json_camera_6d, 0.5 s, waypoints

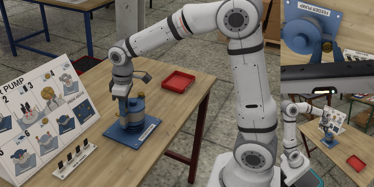R -60 58 993, 0 84 55, -20 53 -82, 24. Camera 725, 0 -84 -55
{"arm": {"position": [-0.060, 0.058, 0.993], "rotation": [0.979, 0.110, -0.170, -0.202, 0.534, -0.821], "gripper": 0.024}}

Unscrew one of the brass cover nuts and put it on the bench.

{"arm": {"position": [-0.059, 0.057, 0.994], "rotation": [0.632, -0.424, 0.648, 0.775, 0.349, -0.527], "gripper": 0.000}}
